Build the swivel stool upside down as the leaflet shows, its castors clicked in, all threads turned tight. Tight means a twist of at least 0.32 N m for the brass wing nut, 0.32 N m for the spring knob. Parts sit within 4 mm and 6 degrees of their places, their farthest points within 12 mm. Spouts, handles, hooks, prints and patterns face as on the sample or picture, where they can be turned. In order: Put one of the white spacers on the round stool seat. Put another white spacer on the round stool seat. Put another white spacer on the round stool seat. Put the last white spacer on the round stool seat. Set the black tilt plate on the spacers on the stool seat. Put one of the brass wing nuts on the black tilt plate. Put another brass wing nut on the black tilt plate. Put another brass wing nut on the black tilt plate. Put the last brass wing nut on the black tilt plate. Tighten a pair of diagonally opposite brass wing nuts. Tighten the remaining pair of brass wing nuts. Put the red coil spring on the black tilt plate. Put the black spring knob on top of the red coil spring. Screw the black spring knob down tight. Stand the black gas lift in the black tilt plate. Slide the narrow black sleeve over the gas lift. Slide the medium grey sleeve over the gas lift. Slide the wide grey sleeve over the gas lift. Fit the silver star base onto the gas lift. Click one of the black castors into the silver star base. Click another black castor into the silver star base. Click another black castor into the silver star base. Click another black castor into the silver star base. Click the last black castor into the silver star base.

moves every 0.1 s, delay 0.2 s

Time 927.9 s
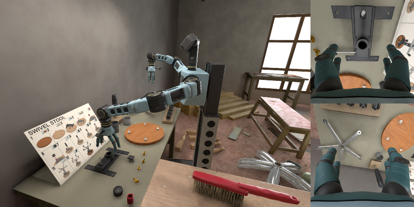C520 R496573611500600500492500400112t519434631i519566631m481566631r481434631e557533656 L436642449500600500405500530106t519562632i519439632m481439633r481561632e508566434

L501507500t500497499i500503499m500502499r500497499
L501507500t500495500i500504500m500504500r500495500
L500507500t500495500i500504500m500504500r500495500
L500506500t500495500i500504500m500504500r500495500
L501507500t500495500i500504500m500504500r500495500
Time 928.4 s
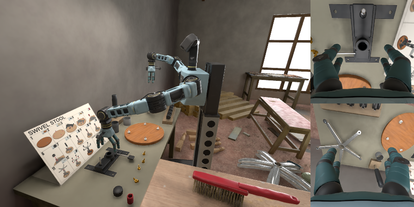C520 R496573611500600500492500400112t519434631i519566631m481566631r481434631e557533656 L436645449500600500405500530096t519556631i519444631m481442631r481555631e508567434

L501507500t500495500i500504500m500509500r500495500
L501509500t500495500i500504500m500504500r500495500
L501510501t500495500i500504500m500504500r500495500
L501515501t500495500i500504500m500504500r500495500
L501520500i500505500
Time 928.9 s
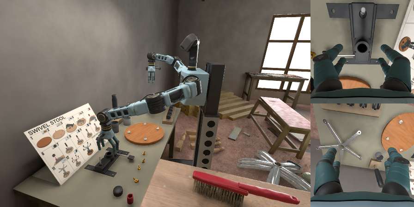C520 R496573611500600500492500400112t519434631i519566631m481566631r481434631e557533656 L435648449500600500405500530083t519549631i519449631m481450631r481548631e507569436

L501526500i500505500m500504500r500498500
L501528500t500496500i500506500m500505500r500493500
L501526500t500490500i500513500m500513500r500486500
L501522500t500495500i500505500m500504500r500495500
L502516500t500495500i500505500m500504500r500495500
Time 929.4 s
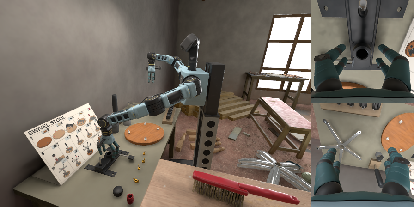C520 R496573611500600500492500400112t519434631i519566631m481566631r481434631e557533656 L435658449500600500405500530070t519543631i519456631m481456631r481542631e506573439

L501511501t500495500i500505500m500505500r500495500
L501506500m500505500
L501503500t500495500i500505500m500505500r500495500
Lt500500499i500505500m500505500r500501500
Lt500501500i500500499m500505500r500501500
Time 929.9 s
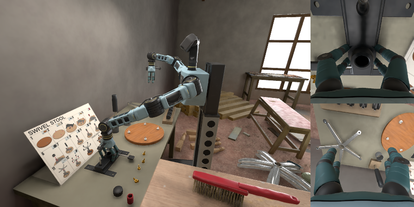C520 R496573611500600500492500400112t519434631i519566631m481566631r481434631e557533656 L435663449500600500405500530053t519534631i519465631m481464632r481533631e505577442

Lt500487498i500519496m500519496r500480496
Lt500473493i500537487m500536487r500461486
Lt500464486i500549476m500548475r500449473
hold
L502496500t500467487i500548475r500452474
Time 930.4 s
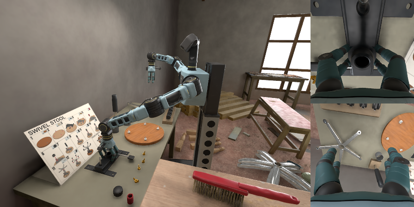C520 R496573611500600500492500400112t519434631i519566631m481566631r481434631e557533656 L435664449500600500405500530047t519531631i519468631m481468631r481531631e505577443

L502491500
L503485503500500500500
L505478507500501501500e502485488
L510473516500502501500
L517467526500503500500
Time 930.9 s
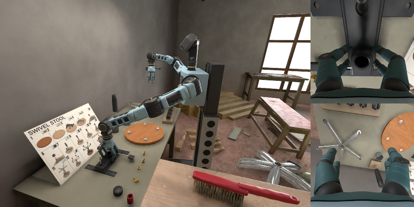C520 R496573611500600500492500400112t519434631i519566631m481566631r481434631e557533656 L436662449500600500405500530046t519530630i519468631m481468631r481530631e506576441

L523466536499504500500
L527467544499505500500
L530470549499505500500
L532472552500506500500
L534475554500506499500
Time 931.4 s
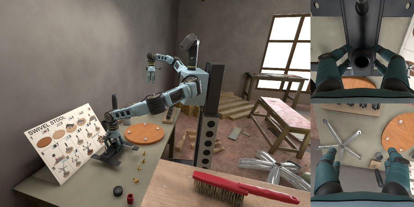C520 R496573611500600500492500400112t519434631i519566631m481566631r481434631e557533656 L443652461500600500406500535046t519530630i519468631m481468631r481530631e509568434

L534477555500506500500
L534480555500506500500
L534482556500506500500
L534484556500506499500e488495514
L535486556500506499500e486497518
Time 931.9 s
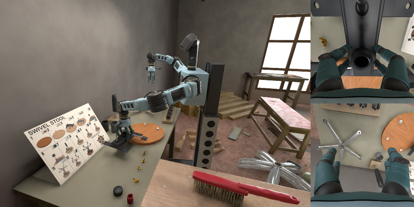C520 R496573611500600500492500400112t519434631i519566631m481566631r481434631e557533656 L456644482499600500409499542046t519530630i519468631m481468631r481530631e509565432

L535488556500506500500e484497522
L535490556500506500500e484500524
L535493556500505500500e482502530
L535496556500505500500e482504533
L534498555500505500500e483506535
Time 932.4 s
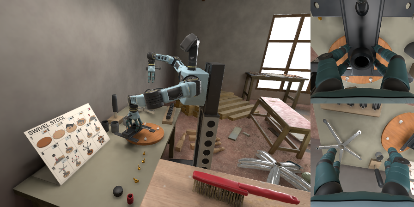C520 R496573611500600500492500400112t519434631i519566631m481566631r481434631e557533656 L469641504500600500413500549046t519530630i519468631m481468631r481530631e505564438

L533501552500506500500e484507538
L529502544500505500500e487507535
L522502533500504500500e491505526
L515502521e494504520
L509502512
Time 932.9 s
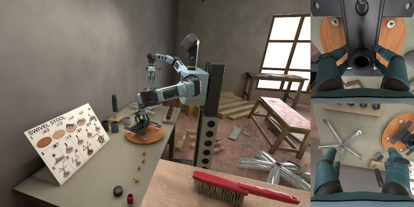C520 R496573612500600500492500400112t519434631i519566631m481566631r481434631e557533656 L482642524500600500417500555046t519530630i519468631m481468631r481530631e499566451

L505503506
L503502503
L502501501
hold
hold
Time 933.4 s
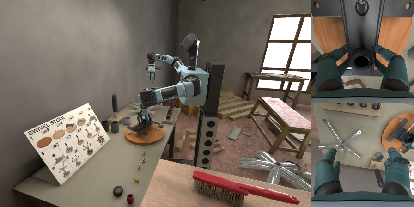C520 R496573611500600500492500400112t519434631i519566631m481566631r481434631e557533656 L485645529500600500417500556046t519530630i519468631m481468631r481530631e497568456

hold
L502496500
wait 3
L500501499499501500500
L500506499498501500500
L500510499
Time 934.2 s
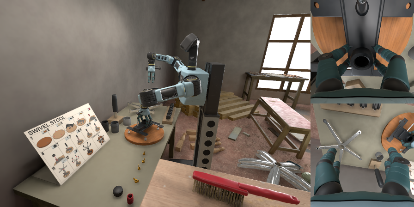C520 R496573612500600500492500400112t519434631i519566631m481566631r481434631e557533656 L485645529500600500417500556046t519530630i519468631m481468631r481530631e497569457

L500511499
L500509499
L500507499i501548475m501548475r501452474
L501503499
hold
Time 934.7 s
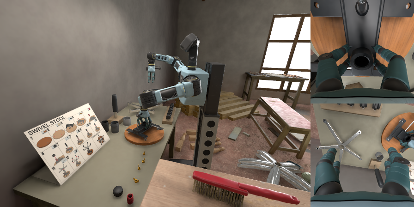C520 R496573612500600500492500400112t519434631i519566631m481566631r481434631e557533656 L485651529501600499418501557046t519530630i519468631m481468631r481530631e497571458

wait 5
L501496499
Lt499468488i501548475m501548475r501452474
Li501548475m501548475r501452474
Li501548475m501548475r501452474
Li501548475m501548475r501452474
L501495499i501548475m501548475r501452474
Li501548475m501548475r501452474
L501497499i501548475m501548475r501452474
L501500499i501548475m501548475r501452474
L501503499i501548475m501548475r501452474
L501505499i501548475m501548475r501452474
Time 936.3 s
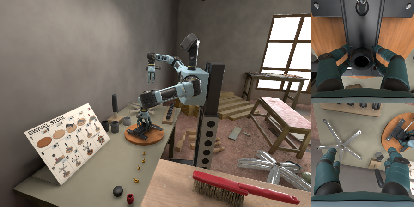C520 R496573612500600500492500400112t519434631i519566631m481566631r481434631e557533656 L485652529500600499418501557046t519530630i519468631m481468631r481530631e498572458

L501504499i501548475m501548475r501452474
Li501548475m501548475r501452474
Li501548475m501548475r501452474
Li501548475m501548475r501452474
L501498499i501548475m501548475r501452474
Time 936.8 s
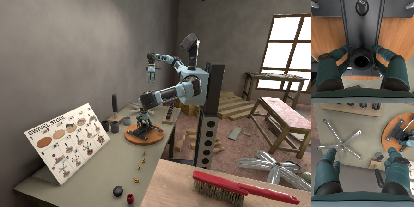C520 R496573612500600500492500400112t519434631i519566631m481566631r481434631e557533656 L485655529500600499418501557046t519530630i519468631m481468631r481530631e498573459

Li501548475m501548475r501452474
Rt500503500i500497500m500497500r500503500 L501501499t500475492i501539484m501538484r501462483
Rt500508503i500488504m500488504r500512504 Lt500491498i500514497m501514497r500486497
Rt500503500i500497500m500497500r500503500 Lt500501500i500499500m500499500r500501500
Rt500510502i500484503m500484503r500516503 Lt500503500i500497500m500497500r500503500
Rt500498499i500504499m500504499r500496499 Lt500505500i500496500m500496500r500505500
Rt500507501i500489502m500489502r500511502 Lt500511500i500490500m500490500r500511500
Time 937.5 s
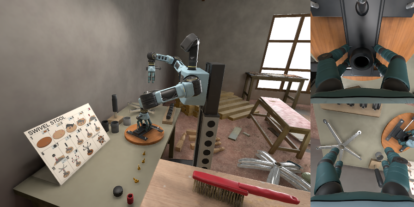C520 R496573612500600500492500400104t519440632i519559633m481559633r481441633e557533656 L485655529500600499418501557050t519532630i519466631m481466631r481532631e498573459

Rt500495498i500508497m500508497r500492497
Lt500506501i500495500m500494500r500506500
Lt500501501m500499500
hold
Rt500501500i500500499m500500499r500500499 L501498499
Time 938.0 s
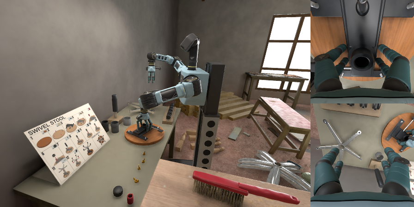C520 R496573612500600500492500400105t519439631i519560632m481560632r481440632e557533656 L485655529500600498418501557070t519543631i519457631m481457631r481542631e498573459

Rt500508502i500488503m500488503r500512503 L501493499
Rt500505500i500495500m500495500r500505500 L501486499
Ri500496500m500496500r500504500 L501476499
Rt500502499i500499499m500499499r500501499 L501467499i500501500r500499500
R501498499t500504499i500497499m500497499r500503499 L501460494500499500500t499495500i500509500m500509500r500491500
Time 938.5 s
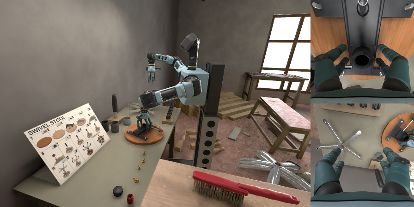C520 R496573612500600500492500400096t519444632i519555632m481555632r481445632e557533656 L485653529500600498418501557069t519543631i519457631m481457631r481542631e498572459

L501458486500498500500t499496500i500505500m500504500r500495500
Rt500505500i500496500m500496500r500504500 L503458470500495500500t500496500i500504500m500504500
Rt500506500i500496500m500496500r500504500 L504461453500494500500t500494499i500510499m500509499r500490499
Rt500506500i500495500m500495500r500505500 L505469439500492500500t500483497i500526495m500526495r500474495e525479444
Rt500505500i500490500m500490500r500510500 L506479431500492499500t500495500i500505500m500505500r500495500
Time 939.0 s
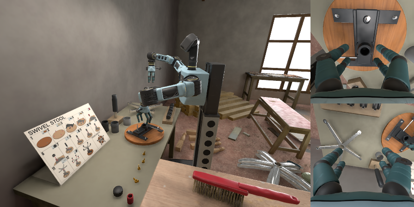C520 R496573612500600500492500400087t519449631i519552631m481552631r481448631e557533656 L485637524500600499416501554059t519538631i519463631m481462631r481537631e498566453

Rt500506500i500490500m500490500r500510500 L507492427500492499500t500496500i500504500m500505500r500496500
Rt500506500i500491500m500491500r500509500 L507504426500492499500t500499501i500496502m500496502r500504502
Rt500505500i500496500m500496500r500504500 L507516426500492500500t500496500i500505500m500506500r500495500
Rt500505500i500495500m500495500r500505500 L507526428500491500500i500503501m500503501r500497501
Rt500505500i500495500m500495500r500505500 L507535432500491500500t500496500m500502500
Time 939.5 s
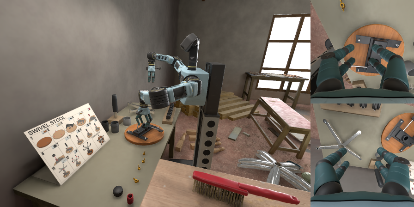C520 R496573611500600500492500400066t519459631i519540631m481540631r481460631e557533656 L486632497500600500411500545037t518528631i519475631m481474631r481525630e511560429

Rt500510500i500490500m500490500r500510500 L506540437499491500500t500495499i500507498m500508498r500493498
Rt500507500i500490499m500490499r500510499 L505543444499492500500t500484495i500523491m500524490r500477491
R501500500t500516497i500476494m500476494r500524494 L505542453499493500500t500496500i500502500m500502500r500498500
Rt500505500i500495500m500495500r500505500 L504535465i500500501m500501501r500500501
Rt500504501i500497501m500497501r500503501 L503525476500497500500t500504503i500491504m500490504r500509504
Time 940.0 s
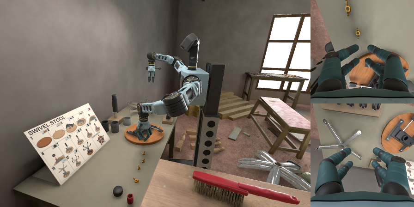C520 R496573611500600500492500400045t519469631i519530631m481530631r481470631e557533656 L488646471500600500406500534010t518516628i519489627m481490627r481511627e529562415

Rt500502501i500501502m500501502r500499502 L503517488500498501500
Rt500504501i500497501m500497501r500503501 L502511496
R501500500t500505500i500496500m500496500r500504500 L502508501
Rt500505500i500496500m500496500r500504500 L501506502
Rt500508498i500489497m500489497r500511497
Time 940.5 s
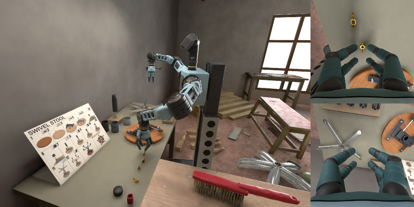C520 R496573611500600500492500400027t519478631i519521631m481521631r481479631e557533656 L489655464500600500405500531021t518519631i519482631m481482631r481518631e533564413

Rt500501500i500499500m500499500r500501500 L501502501
Rt500508497i500488496m500488496r500512496
Rt500498501i500503501m500503501r500497501
hold
hold
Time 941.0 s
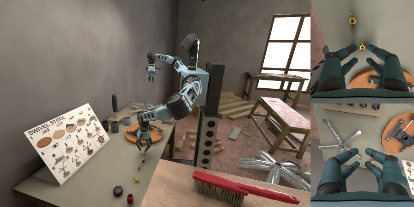C520 R496573611500600500492500400010t519486629i519512629m481512629r481488629e557533655 L489657464500600500405500530021t518519631i519482631m481482631r481518631e533565413

hold
Ri500502501m500502501r500498501
R502499500
hold
hold
R502500500
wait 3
L501504501
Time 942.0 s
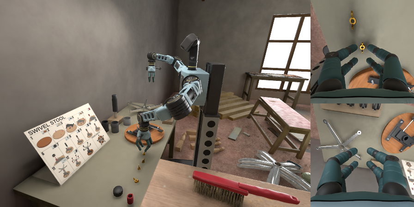C520 R497573611500600500492500400020t519482631i519518631m481518631r481482631e557533656 L489657464500600500405500530021t518519631i519482631m481482631r481518631e533565413

L501508501e493499503
L501514500e491502505
L500516500
L501516500
L501514500t500495500i500504500m500504500r500496500
L501512500
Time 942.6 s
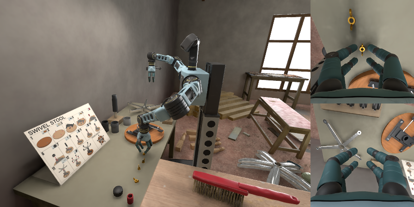C520 R497573611500600500492500400020t519482631i519518631m481518631r481482631e557533656 L489661464500600500405500530021t518519631i519482631m481481631r481518631e531565414

L501509500t500495500i500505500r500496500
L501506500t500495500i500505500m500504500r500496500
Lt500495500i500504500m500504500r500496500
Lt500495500i500505500r500496500
Lt500495500i500505500m500504500r500496500
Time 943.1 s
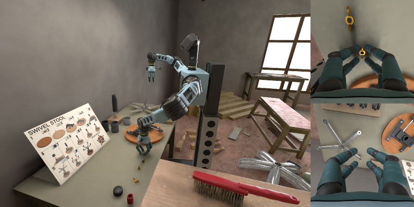C520 R497573611500600500492500400020t519482631i519518631m481518631r481482631e557533656 L489665464500600500405500530008t518512631i519487631m481486631r481513631e529567415

Lt500495500i500505500m500504500r500496500
Lt500499500i500499500r500496500
Lt500500499i500500499m500504500r500496500
Lt500496498i500505498m500502499r500498499
L501497500t500492497i500512495m500508496r500492496
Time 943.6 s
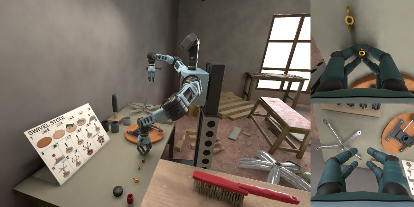C520 R497573611500600500492500400020t519482631i519518631m481518631r481482631e557533656 L489665464500600500405500530002t518508632i519490632m481491631r481509631e529567416

L501491500t500489495i500517493m500514493r500486493
L500485503500499500500t500489495i500518492m500515493r500485492
L500479509500495500500t500489495
L500474519500490500500
L500468531500485500500
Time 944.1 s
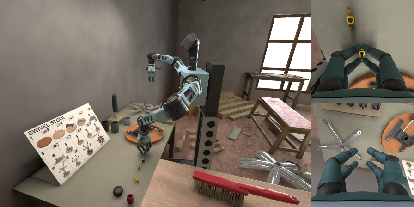C520 R497573611500600500492500400020t519482631i519518631m481518631r481482631e557533656 L489663465500600500405500530000t518506631i519492631m481492630r481507630e530566415

L499464545500480499500
L499460557500475499500
L499461564500473500500
L499468566500474500500e458500533
L500479558500478500500e461500534
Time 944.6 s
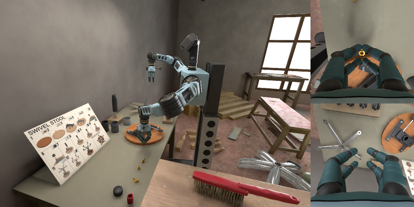C520 R497573611500600500492500400020t519482631i519518631m481518631r481482631e557533656 L488649480500600500400500506000t518506631i519492631m481492630r481507630e525565418

L500491544500483500500e470503529
L500500528500489500500
L500505516
L500506508
L501506504501499500500
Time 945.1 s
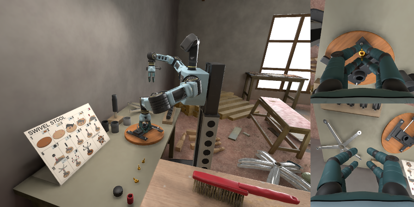C520 R497573612500600500492500400020t519482631i519518631m481518631r481482631e557533656 L488643499500600499402500480000t518506631i519492631m481492630r481507630e511566430

L500505502
hold
hold
hold
hold
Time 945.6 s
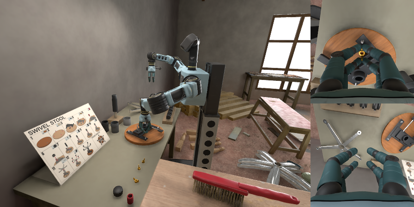C520 R497573611500600500492500400020t519482631i519518631m481518631r481482631e557533656 L488646501500600500402500479000t518506631i519492631m481492630r481507630e510568432

L502504496
L502509493
L503514490
L503517490
L502516492
L501514495
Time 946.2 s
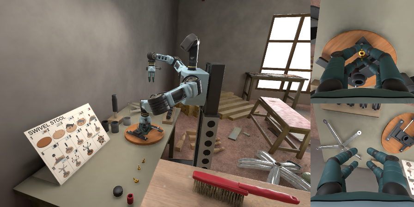C520 R497573611500600500492500400020t519482631i519518631m481518631r481482631e557533656 L488649499500600500402500479000t518506631i519492631m481492630r481507630e511568431

L501513498
L501512499500501500500
L501508500500508500500
L501504499500518500500
L501502500500537500500
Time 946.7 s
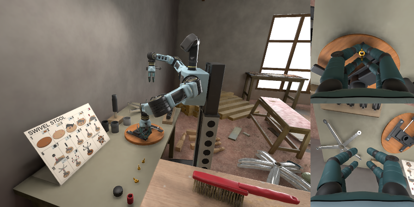C520 R497573611500600500492500400020t519482631i519518631m481518631r481482631e557533656 L489654498500600500402500479000t518506631i519492631m481492630r481507630e512571431

L501502500500555500500e495492503
L501502500500568500500
L501501500501574500500
L501501500501576500500
L501501500501576500500e495491504
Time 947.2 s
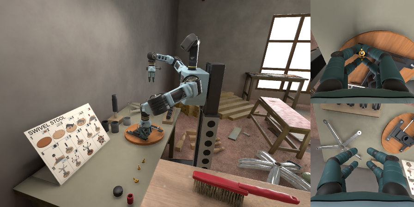C520 R497573611500600500492500400020t519482631i519518631m481518631r481482631e557533656 L489655498500600499408500539000t518506631i519491631m481492630r481507630e510569432

L501502500500577500500
L501502500500577500500
L501502500500577500500
L501502500501577500500e495489504
L501502500501577500500
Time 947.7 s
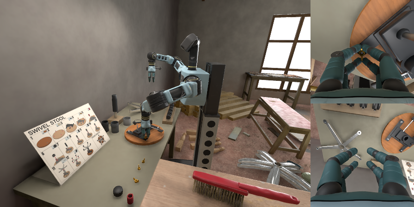C520 R497573611500600500492500400020t519482631i519518631m481518631r481482631e557533656 L489655498500600499487501599000t518506631i519491631m481492630r481507630e509566433

L501501500500577500500t500491496m500515493
L501501500500577499500
L501502500500577499500
L501502500500577499500
L501502500500574500500e494491508
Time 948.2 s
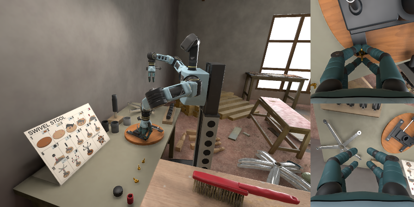C520 R497573611500600500492500400020t519482631i519518631m481518631r481482631e557533656 L489655498499600500579500561000t518506631i519491631m481492630r481507630e507562434

L501501501500554500500
L501501501500532500500
hold
hold
hold
